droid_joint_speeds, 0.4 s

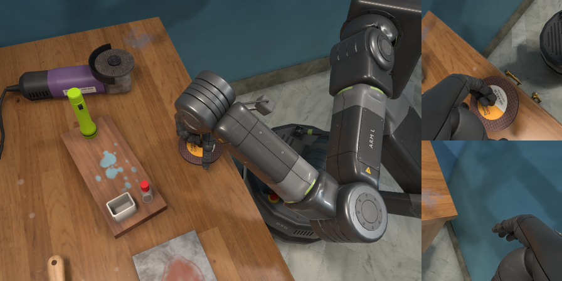R joints 135 7 -82 96 -92 98 -91, 430 72 214, 0 0 -100, 100 0 0, 96, tips 15 -12 123, 21 106 124, 4 106 125, -13 107 122, -28 104 102. L joints -44 69 81 112 104 -103 -47, 269 506 30, -16 23 -96, -56 78 28, 58, tips 15 -10 124, 24 -83 125, 6 -84 125, -10 -40 66, -21 -39 59. Torso joints 171. Camera 119 846 628, 21 -51 -83, -88 -47 7

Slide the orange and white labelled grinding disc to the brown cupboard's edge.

[0.00, 0.00, 0.00, 0.00, 0.00, 0.00, 0.00, 0.00, 0.000, 0.000, 0.000, 0.000, 0.000, 0.000, 0.000, 0.000, 0.000, 0.000, 0.000, 0.000, 0.000, 0.000, 0.000, -0.03, 0.12, -0.08, 0.24, 0.04, 0.20, 0.33, 0.36, 0.000, 0.000, 0.000, 0.000, -0.003, 0.000, 0.003, 0.001, 0.000, 0.000, 0.000, 0.000, 0.000, 0.000, 0.000, 0.000]
